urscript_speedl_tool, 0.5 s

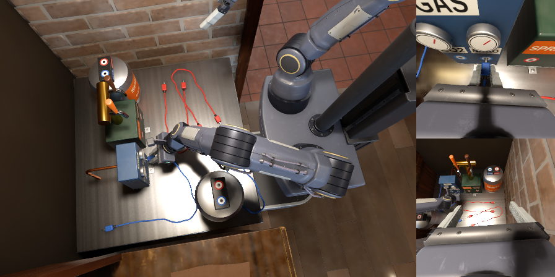R -24 636 583, -66 74 -15, -22 0 98, 110. L -221 1068 262, -62 77 -17, -14 10 98, 19. Base. Camera 1142, -1 95 30, 100 1 0

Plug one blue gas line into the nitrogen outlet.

speedl(in_tool([-0.001, 0.000, -0.001, 0.00, 0.00, 0.00]), a=5) # right
rq_move(0) # right
speedl(in_tool([0.022, -0.001, 0.016, 0.00, 0.00, 0.00]), a=5) # left
rq_move(255) # left
set_base([0.000, 0.000, 0.000])
